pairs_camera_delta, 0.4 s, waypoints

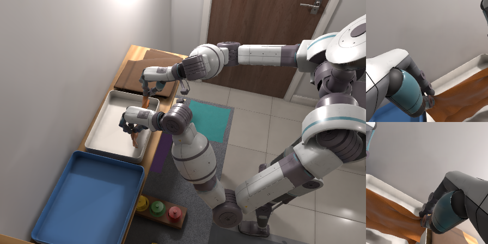R -152 -128 1333, -40 48 78, -89 -41 -20, 0, tips 20 44 154, 31 58 153, 5 57 152. L -200 21 1222, -38 43 82, 89 41 20, 0, tips 22 -39 152, 30 -56 153, 6 -55 151. Base. Camera 1522, 4 -58 -82

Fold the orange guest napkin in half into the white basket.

R: position x=-13 y=+2 z=+7 rotation rx=-0.4 ry=+0.4 rz=-0.3 thumb thumb_x=+5 thumb_y=+34 thumb_z=-14 index index_x=-3 index_y=-18 index_z=-8 middle middle_x=+2 middle_y=-7 middle_z=-3 | L: position x=-13 y=+1 z=+7 rotation rx=-0.3 ry=+0.5 rz=-0.3 thumb thumb_x=+3 thumb_y=-26 thumb_z=-9 index index_x=-2 index_y=+14 index_z=-7 middle middle_x=+0 middle_y=+4 middle_z=-2 | base forward=+0 left=+0 turn_left=+0.0
